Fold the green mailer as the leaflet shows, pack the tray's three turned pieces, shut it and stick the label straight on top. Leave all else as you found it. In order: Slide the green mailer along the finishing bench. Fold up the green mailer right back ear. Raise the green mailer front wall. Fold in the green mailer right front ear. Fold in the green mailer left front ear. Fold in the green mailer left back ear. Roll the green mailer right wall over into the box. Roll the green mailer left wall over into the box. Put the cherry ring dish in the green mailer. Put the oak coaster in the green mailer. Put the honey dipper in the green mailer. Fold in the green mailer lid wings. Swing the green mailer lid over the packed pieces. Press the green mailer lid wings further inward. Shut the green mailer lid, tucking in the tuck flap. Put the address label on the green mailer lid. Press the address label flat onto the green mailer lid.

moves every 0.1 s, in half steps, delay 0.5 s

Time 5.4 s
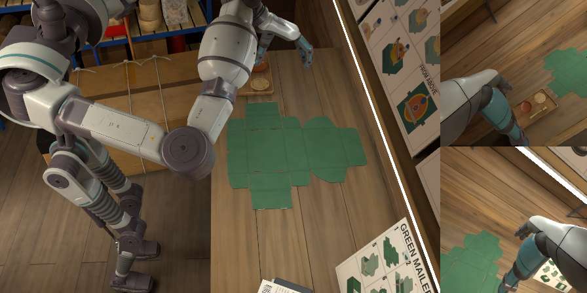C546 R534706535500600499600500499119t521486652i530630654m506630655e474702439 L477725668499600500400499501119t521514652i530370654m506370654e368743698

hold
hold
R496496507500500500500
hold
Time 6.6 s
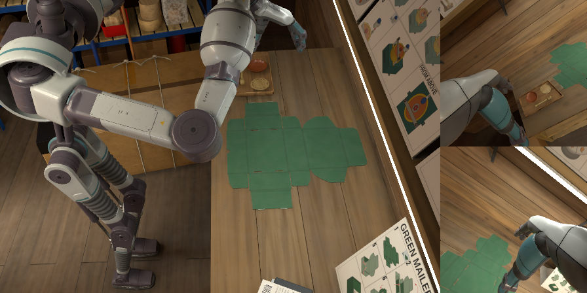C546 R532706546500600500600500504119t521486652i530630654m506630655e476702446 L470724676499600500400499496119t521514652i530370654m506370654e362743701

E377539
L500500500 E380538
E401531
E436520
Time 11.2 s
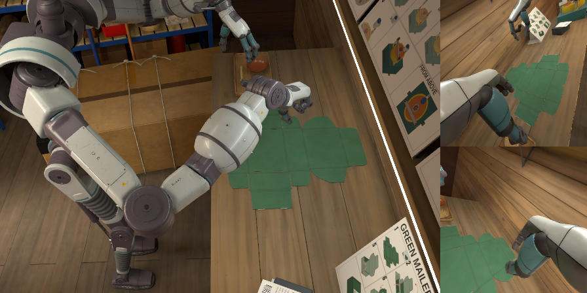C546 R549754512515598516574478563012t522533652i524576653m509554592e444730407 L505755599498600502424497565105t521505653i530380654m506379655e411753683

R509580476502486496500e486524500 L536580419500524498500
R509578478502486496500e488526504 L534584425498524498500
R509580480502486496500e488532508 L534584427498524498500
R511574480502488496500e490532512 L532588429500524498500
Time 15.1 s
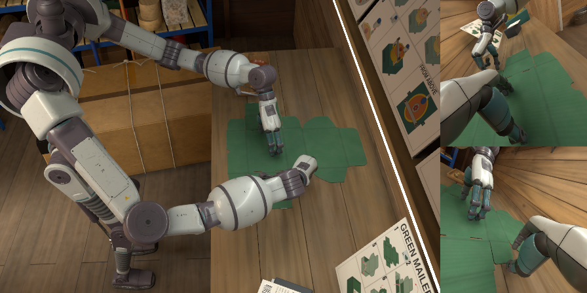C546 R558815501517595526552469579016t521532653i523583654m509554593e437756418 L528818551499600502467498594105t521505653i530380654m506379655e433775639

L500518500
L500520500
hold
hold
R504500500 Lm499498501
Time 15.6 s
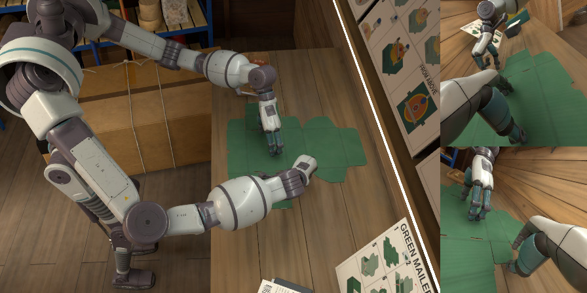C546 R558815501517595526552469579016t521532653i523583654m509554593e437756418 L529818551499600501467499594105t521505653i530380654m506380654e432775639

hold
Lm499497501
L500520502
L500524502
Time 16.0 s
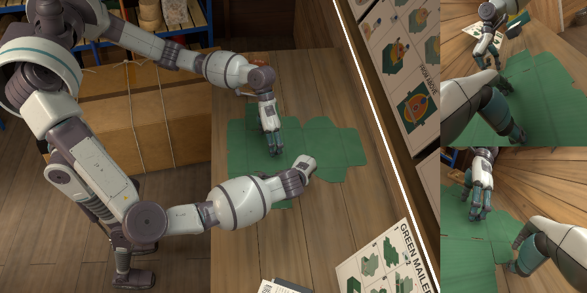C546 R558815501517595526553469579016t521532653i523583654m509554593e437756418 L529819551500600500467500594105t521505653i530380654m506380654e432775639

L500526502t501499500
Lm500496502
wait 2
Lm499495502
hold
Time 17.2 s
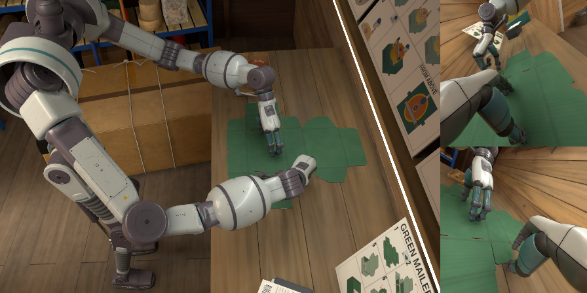C546 R557815502517595526552469579016t521532653i523583654m509554593e437756418 L529819551501600499467501594105t521506653i530380654m506380654e432776639

R506506504 Lt501498501m499493501
R504508508
R504508512
R504508514t501500500
R504506516 Lm499492501
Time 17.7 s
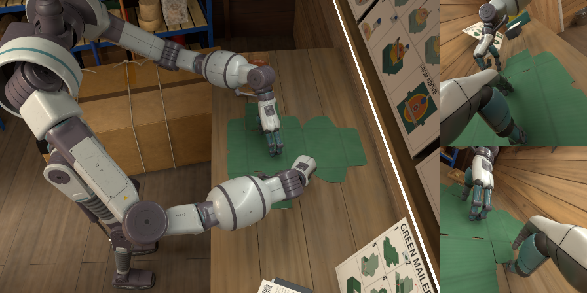C546 R557816502517595526553469579016t521532653i523583654m509554593e437757418 L529819551501600500467501594105t521505653i530380654m506380654e432776639

R504506514
R504506510
R504508510t503501500
Lm499491501
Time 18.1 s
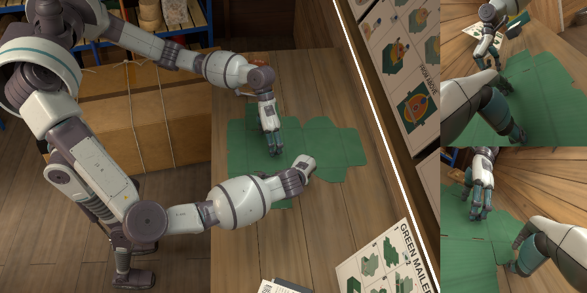C546 R557816504517595525553469579016t520533653i523583654m509554593e437757419 L529819551501600500467501594105t521505653i530380654m506380654e432776639

R504508508t505503500
hold
R504508506t506504500 Lm499490501
Rt507505500 Lt502498500
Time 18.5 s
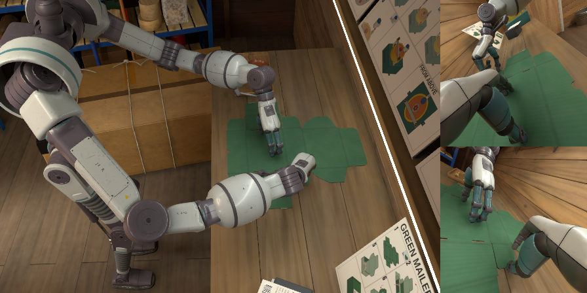C546 R557816505517595525552470580018t519530653i523583654m509554593e438757420 L529819551501600500467501594105t521505653i530380654m506380654e432776639

Rt507506500
R504504500500500500500t507507500
R504506504t508507500 Lm499490501
R504506510504500502500t508507499
R502504512 L500530500m499489501
R502502510
R502496510502502500500t508509499
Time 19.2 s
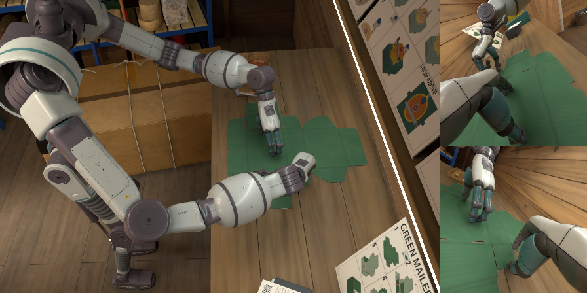C546 R557816505517595524552470580018t519530654i523583654m509554593e438757420 L529819551501600500467501595105t521505653i530380654m506380654e431776639

R502490510
R502482510t509510498
R502478512t509511498
R502474516t510512498
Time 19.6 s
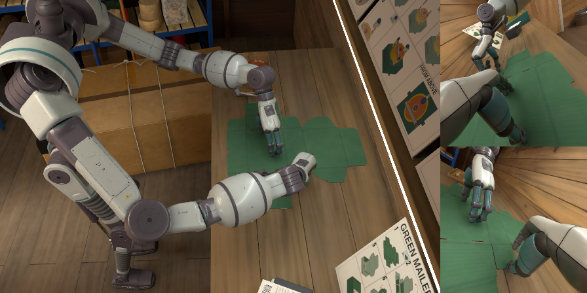C546 R558816505517595525552470580019t519529654i523583654m509554593e438757420 L529819551501600499467501595105t522505653i530380654m506380654e431776639

R501472522 Lm498488501
R501472528t510513497
R501472534
R501476538506500500500t510513497 Lt501499501m498488500
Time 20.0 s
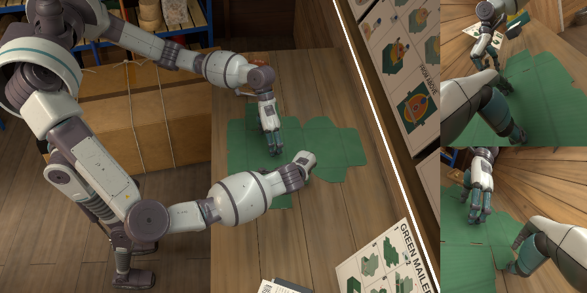C546 R558813505517595525552470580019t520529654i523583654m509554593e438755419 L529819551501600499467501595105t522505653i530380654m506380655e431776639

R501484540510500496500
R499494540512498494500
R501494536514498492500t503503500
R501494530514496492500t500498501e494516508 Lm499490500
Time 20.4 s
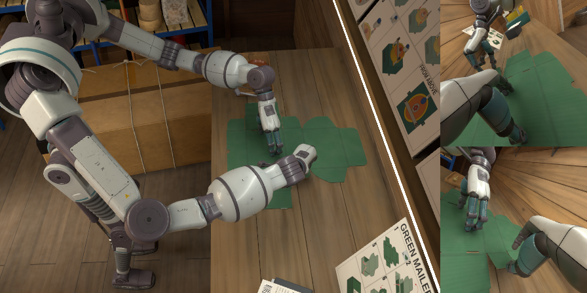C546 R558805508518595524552470580018t521531653i523583654m509554593e440753418 L529819551501600499467501595105t521505653i530380654m506379655e431776639

R499494520512496494500t498496501
R498486506508494496500t497495501 Lt501501500
R494484492506494498500t496495501 Lm499491500
R497496466506492498500t496495501 Lt500501500m499494500
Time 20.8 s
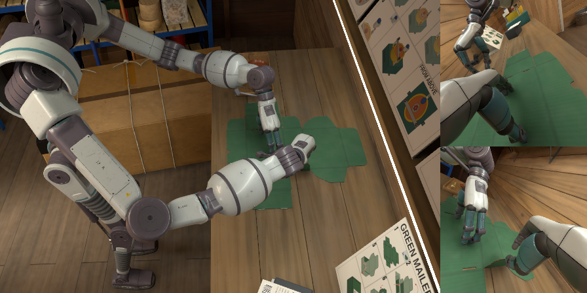C546 R557800516520593531550463578006t529542651i523583654m509554593e440755419 L528819551501600500467501595105t521504654i530380654m506378655e431776639

R501518444504492498500t496496501 Lt500497500i500503501m499500500
R504542434504490498500 Lt500493501i500506501m500503500
R504552438504490498500t498498500 L500532500t500489502i500507502m500504501
R503560458504492500500 Lt500490502i500504501
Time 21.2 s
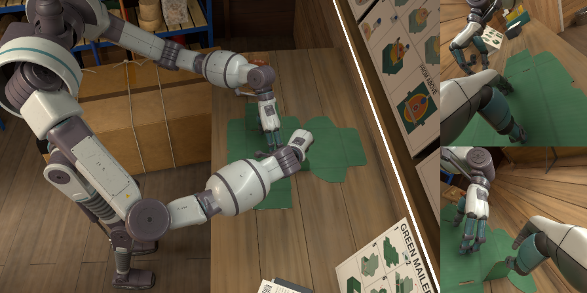C546 R556797518522590537546457578011t526537652i523583654m509554593e438756419 L529819551501600500467501595105t522504654i530380654m506377655e432776639

R502556482502494502500 Lt500492501i500502500
R504540510500496502500 Lt500491501i500503500
R503522530498496502500 Lt500489501i500504500m500504501
R503502544e518494512 Lt500490501i500503500m500503501
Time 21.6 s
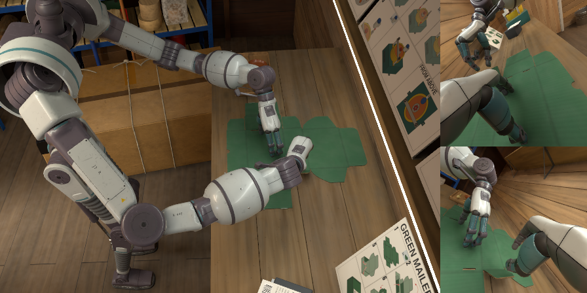C546 R555802507522589541540454579015t522533653i523583654m509554593e434760418 L529819551501600500467500594105t521505654i530382655m506378654e432775639

R503492548494498502500 Lt500492501i500501500m500502501
R505486550490498504500 Lt500494501
R505488548484496508500 Lt500496501i500499500
R501496538480488507500t500503500i500499500 Lt500497501m500502501
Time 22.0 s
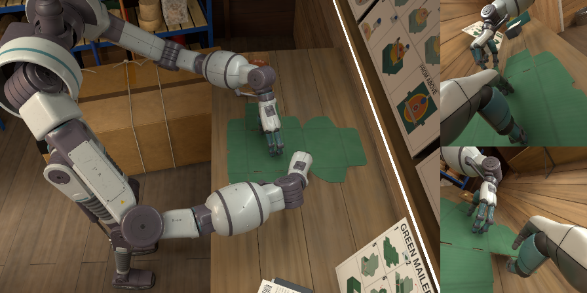C546 R555809507520588543537453580016t521532653i523583654m509554593e434763423 L529819551501600500467500594104t521505653i530383655m506378654e432775639

R499502524478480505500t501512498i501490498m500500498 Li500498500
R498508512476476503500t502522494i503480494m500499496 L498534502t500498500m500501501
R500506504474474501500t503525492i504477492
R500506500476478499500t500492502i499509503m500500502
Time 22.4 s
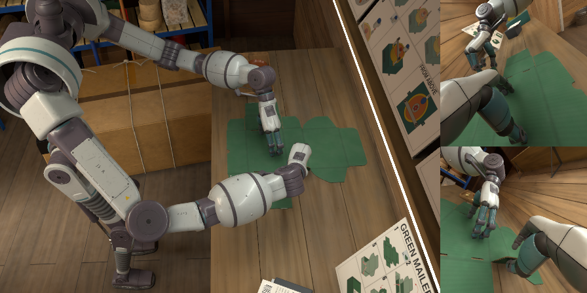C546 R555807516517591537537459583017t521532653i523583654m509554593e440759425 L529819551501600500467500594104t521505653i530383655m506378654e432775639

R500504500480482499500t499485504i497516505 L498532502i500497500
R500506500484486500500t499483505i497517505 Lt500499501
R502506498484486500500t500490502i499505501 Lt500499500
R502506498484486498500i500499500
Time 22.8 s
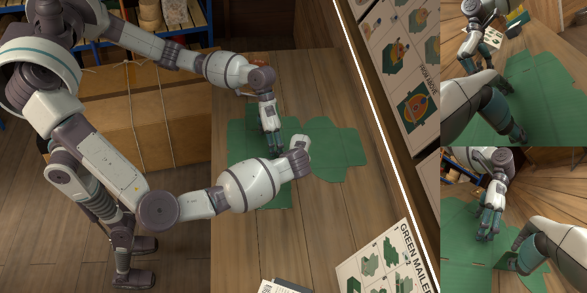C546 R554807519511597524524474594000t522547650i525567650m509554589e447753429 L529819551500600500467500594104t521505653i530383655m506378654e432775639

R502504498482486498500 L498532504t500495501i500501500m500501502
R504504500482486498500t501501500 Lt500495501m500502501
R504504498482486498500t501503500e522476509 Lt500496501m500501501
R502506500488490500500t500504499 Li500500499
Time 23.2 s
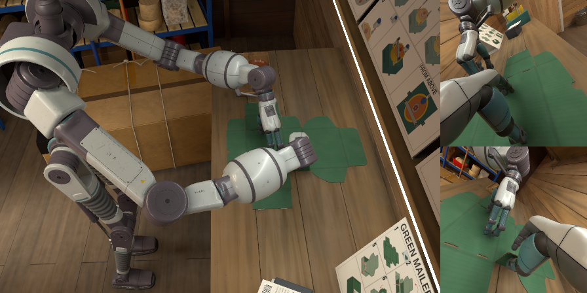C546 R553808518510599513513486598018t521530654i523584656m509554592e452750431 L529819551500600500467500594105t521506653i530381655m506379653e432775639

R504502500t500504499 Lt500497500
Rt500504499 Lt500498500
Rt500502500i500496500
Rt500501500i501493500 Li500499501
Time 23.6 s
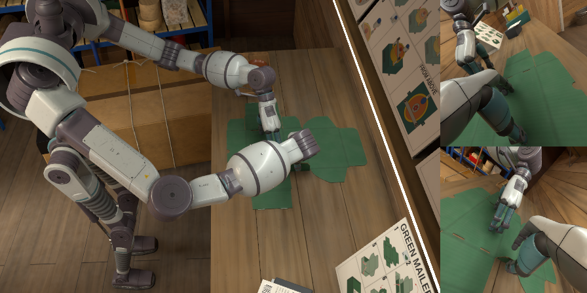C546 R553808517512599502503498600018t522529654i523582655m509554592e455746433 L529819551501600500467500594105t521505653i530381655m506378653e432775639

Ri501493500
R504504500500500500500i501493500
Ri501493500 Lt500498501
Ri501493500
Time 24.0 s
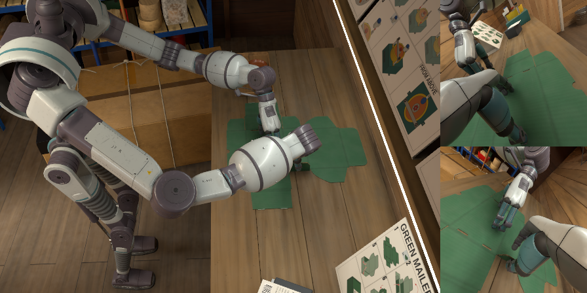C546 R553808517512599500501500600015t522532654i523582655m509554592e456745433 L529819551501600500467500594106t521506653i530381654m506378653e432775639

Ri501493499
Rt500510498i501492497m500500499 Lt500498500i500500499
Rt501522494i503483492m500500497 Lt500495501i500502500m500502502
Rt503532489i505475487m500499496 Lt500494501i500503501m500503502
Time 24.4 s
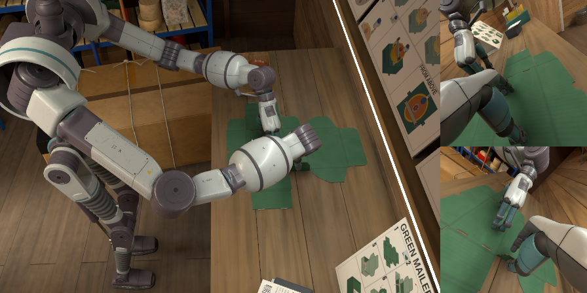C546 R553808517512599500501500600010t522533654i524572656m509554592e456745433 L529819551501600500467500594106t521505653i530380655m506378653e432775639

Rt503529489i505476487m500500496 Lt500495501i500502501m500502502
Rt503528489i505475487m500500496 Lt500496500i500501500
Rt503528489i505474487m500500496 Lt500495501m500502501
R502504500t503528489i505473486m500500496 Li500502500
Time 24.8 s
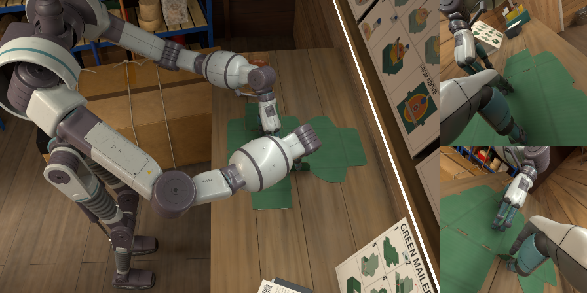C546 R553808517512599500501500600000t522538653i526562653m509554592e456745433 L529819551500600500467500594106t521506653i530380655m506378653e432775639

Rm500500496 Lt500496501i500501500
hold
Rt504529488i505474485m500500497 Lt500497500i499500500m500501501
Lt500498500
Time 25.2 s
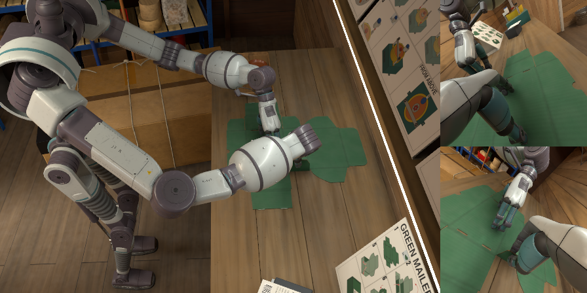C546 R553808517512599500501500600000t522543652i526560652m509554586e456745433 L529819551501600500467500594106t521506653i530381655m506378653e432775639

Rm500501498 Li500499500
hold
Rm500502498
hold
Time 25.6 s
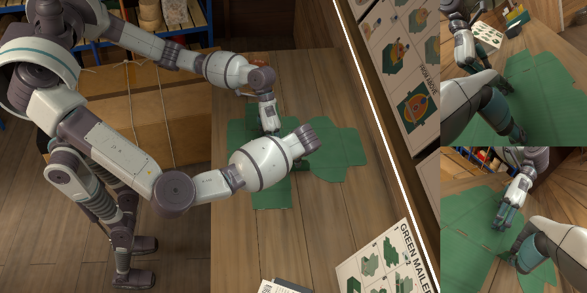C546 R553808517512599500501500600000t522542652i526559653m509554580e456745433 L529819551501600500467500594106t521505653i530380655m506378653e432775639

B497501499
B487505496
B472510491
Lt501499501 B458516486
B447520482
Lt503497501 B441522480
Lt503495501i500502500 B440522480
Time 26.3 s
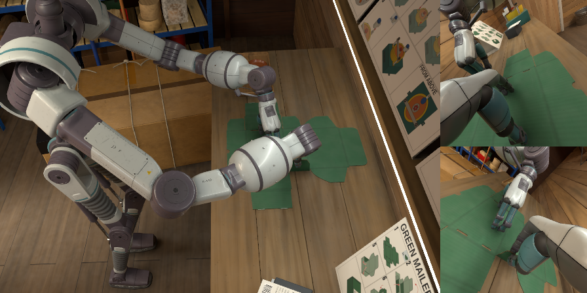C546 R552808517512599500502500600000t521543652i526559653m509556578e454745433 L529819551500600500467500594106t520505653i529380655m505378653e431775639

Lt503491502i500504501m501504502 B444521481
Li500505501 B452518484
Li500503501 B464513488
Lt504492501i500504500 B478508493
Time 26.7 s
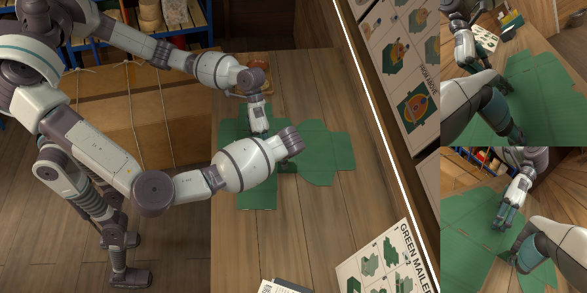C546 R530808515512599499506500600000t522542652i526559653m509556578e430745436 L508819550501600500472500596109t518508653i530379655m505377653e416776642

Lt504490502i500505501m501506502
L504532500504500506500t504489502i500506501m501506501
L502532500t504492501i500503500m501505501
Lt502494501i499501500m500503501
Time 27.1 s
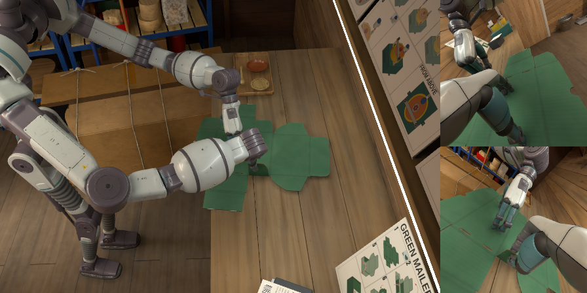C546 R508808514512599498511500599000t522543652i526559653m509556578e405745439 L488819550501600500476500597107t517505653i530380655m505377653e400776647

Lt501495501i499500500
Lt501496501i499499500m500501501
Lt501498500i499499500
Li499498500
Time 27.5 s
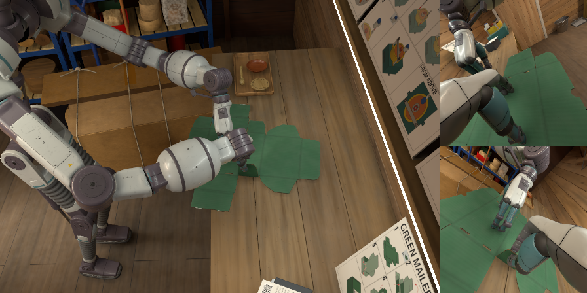C546 R507808514512599499511500599000t522543652i526559653m509556578e402745440 L486819550500600500477500597103t521504654i531383655m506379654e399775647

Lt501499500
Lm500501501
R504504500 L504504500500500500500
L504508500
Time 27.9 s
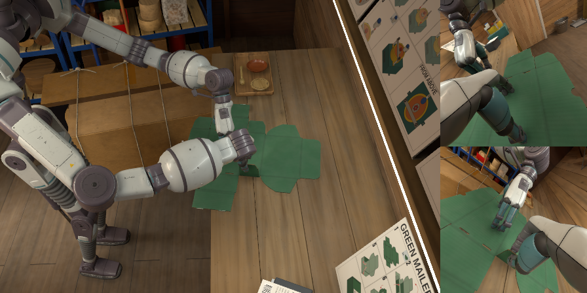C546 R507808514512599499511500599000t522543652i526559653m509556578e402745440 L486819550500600500477500597103t520504653i530383655m506379654e399775647

R502502500500500500500 L504514500t501500500
L500520500t500501500i500498499
L498526500m500499500
L498532502t499500500
R502504500 L498538502
hold
